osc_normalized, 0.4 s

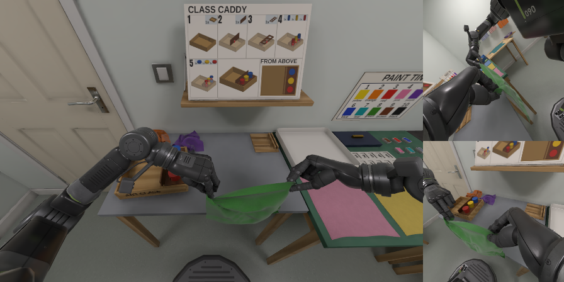R 291 -214 257, -15 67 -72, 97 23 1, 0, tips 15 39 125, 25 49 125, 7 49 126, -10 43 56, -22 42 51. L 287 3 228, -10 -40 -91, 22 88 -41, 0, tips 15 -40 126, 24 -51 126, 7 -48 126, -10 -43 56, -22 -42 51. Base. Head 0 42. Camera 92 -1 611, 72 0 -70, 0 -100 0

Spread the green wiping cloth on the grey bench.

[-0.085, 0.005, -0.116, 0.017, 0.003, -0.005, 1.00, 0.000, 0.000, 0.000, 0.000, 0.000, 0.000, 0.000, 0.000, 0.000, 0.000, 0.000, 0.000, 0.000, 0.000, 0.000, -0.087, 0.002, -0.112, -0.014, 0.012, -0.022, 1.00, 0.000, 0.000, 0.000, 0.000, 0.000, 0.000, 0.000, 0.000, 0.000, 0.000, 0.000, 0.000, 0.000, 0.000, 0.000, 0.000, 0.000, 0.000, 0.000, 0.000]
